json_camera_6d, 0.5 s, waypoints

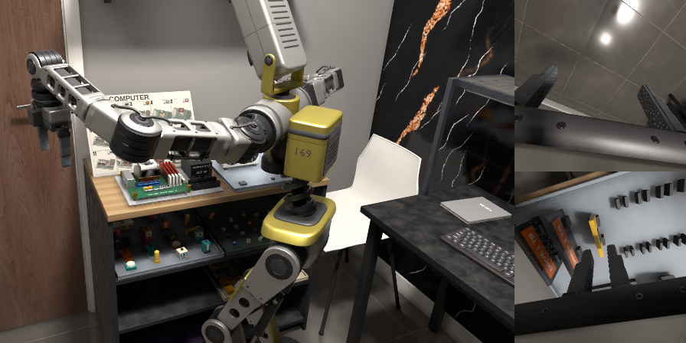R 64 -172 2093, -8 91 41, 43 40 -81, 20. L -477 -44 1137, -7 91 41, 69 35 -64, 110. Base. Camera 798, 7 -91 -41
{"right": {"position": [0.064, -0.172, 2.093], "rotation": [0.901, -0.109, 0.421, 0.427, 0.403, -0.810], "gripper": 0.020}, "left": {"position": [-0.477, -0.044, 1.137], "rotation": [0.721, -0.239, 0.651, 0.689, 0.346, -0.637], "gripper": 0.110}, "base": [0.000, 0.000, 0.000]}

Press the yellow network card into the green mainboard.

{"right": {"position": [0.069, -0.167, 2.102], "rotation": [0.889, -0.126, 0.440, 0.451, 0.405, -0.795], "gripper": 0.020}, "left": {"position": [-0.478, -0.044, 1.137], "rotation": [0.721, -0.239, 0.651, 0.689, 0.346, -0.637], "gripper": 0.110}, "base": [0.000, 0.000, 0.000]}
